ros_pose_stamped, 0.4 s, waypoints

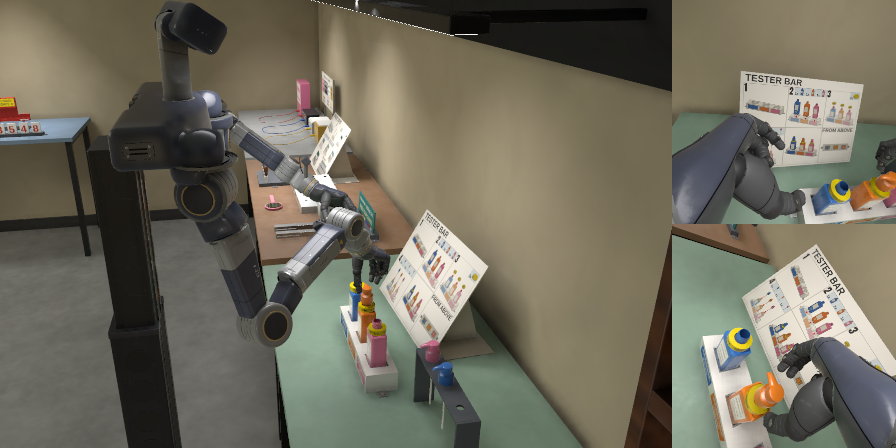R 455 4 1062, 0 0 -100, 74 67 0, 53, tips 15 13 125, 24 81 125, 7 81 125, -10 40 61, -21 39 56. L 443 268 1128, 13 -73 -67, -99 -17 0, 37, tips 15 -11 124, 15 -83 125, 6 -43 74, -10 -41 66, -22 -39 59. Base. Camera 126 -1352 1797, 17 91 -38, 98 -18 -1
right_pose: {position: {x: 0.4553, y: 0.0037, z: 1.0615}, orientation: {x: -0.405, y: -0.914, z: 0.000, w: 0.000}}
right_gripper: {position: 0.0528}
right_thumb: {thumb_x: 0.0146, thumb_y: 0.0128, thumb_z: 0.1245}
right_index: {index_x: 0.0238, index_y: 0.0805, index_z: 0.1253}
right_middle: {middle_x: 0.0065, middle_y: 0.0807, middle_z: 0.1253}
right_ring: {ring_x: -0.0098, ring_y: 0.0397, ring_z: 0.0614}
right_little: {little_x: -0.0215, little_y: 0.0390, little_z: 0.0558}
left_pose: {position: {x: 0.4430, y: 0.2675, z: 1.1279}, orientation: {x: 0.698, y: -0.589, z: 0.311, w: 0.263}}
left_gripper: {position: 0.0375}
left_thumb: {thumb_x: 0.0152, thumb_y: -0.0106, thumb_z: 0.1240}
left_index: {index_x: 0.0146, index_y: -0.0829, index_z: 0.1249}
left_middle: {middle_x: 0.0064, middle_y: -0.0433, middle_z: 0.0739}
left_ring: {ring_x: -0.0097, ring_y: -0.0407, ring_z: 0.0656}
left_little: {little_x: -0.0217, little_y: -0.0393, little_z: 0.0593}
base: {forward: 0.0000, left: 0.0000, turn_left: 0.000}

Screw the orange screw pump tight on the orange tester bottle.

right_pose: {position: {x: 0.4562, y: 0.0034, z: 1.0607}, orientation: {x: 0.011, y: -1.000, z: -0.001, w: 0.000}}
right_gripper: {position: 0.0534}
right_thumb: {thumb_x: 0.0147, thumb_y: 0.0124, thumb_z: 0.1245}
right_middle: {middle_x: 0.0060, middle_y: 0.0809, middle_z: 0.1253}
right_ring: {ring_x: -0.0098, ring_y: 0.0391, ring_z: 0.0650}
right_little: {little_x: -0.0209, little_y: 0.0382, little_z: 0.0580}
left_pose: {position: {x: 0.4432, y: 0.2676, z: 1.1278}, orientation: {x: 0.699, y: -0.588, z: 0.311, w: 0.263}}
left_thumb: {thumb_x: 0.0152, thumb_y: -0.0103, thumb_z: 0.1240}
left_index: {index_x: 0.0146, index_y: -0.0836, index_z: 0.1250}
left_middle: {middle_x: 0.0063, middle_y: -0.0433, middle_z: 0.0731}
left_ring: {ring_x: -0.0097, ring_y: -0.0407, ring_z: 0.0653}
left_little: {little_x: -0.0215, little_y: -0.0393, little_z: 0.0594}
base: {forward: 0.0001, left: 0.0000, turn_left: 0.000}
